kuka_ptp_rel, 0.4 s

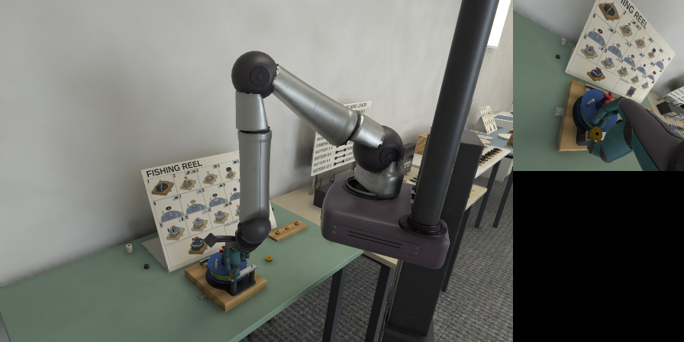R joints -35 63 4 119 82 -41 2, 382 116 108, 0 0 -100, 68 -73 0, 30, tips 15 24 125, 24 69 126, 6 69 126, -10 41 63, -22 40 57. Torso joints 939. Base. Camera 17 857 732, 36 -86 -35, -91 -41 6

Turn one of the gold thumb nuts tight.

PTP_REL {A1 9.19, A2 1.41, A3 -2.39, A4 8.16, A5 -49.79, A6 -9.49, A7 3.02}
GRIP(30.0)
SET_ring({ring_x 0.0, ring_y -0.9, ring_z 2.1})
SET_little({little_x 0.9, little_y -0.2, little_z 0.9})
SET_torso({t1 -1.5})
